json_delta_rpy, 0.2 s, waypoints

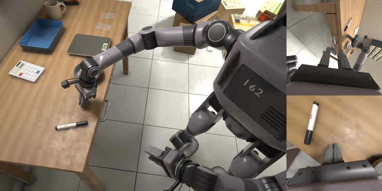R 526 -509 26, 36 -1 -93, 1 -100 1, 6. L 447 -121 128, 16 -80 -58, 11 -57 81, 28. Camera 629 10 798, -38 -42 -83, -79 61 5

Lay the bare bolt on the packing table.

{"right": {"position": {"x": -0.2, "y": 1.4, "z": -7.0}, "rotation": {"roll": 0.1, "pitch": 0.0, "yaw": 0.0}, "grip": 0.00}, "left": {"position": {"x": 0.1, "y": 0.0, "z": 0.0}}}
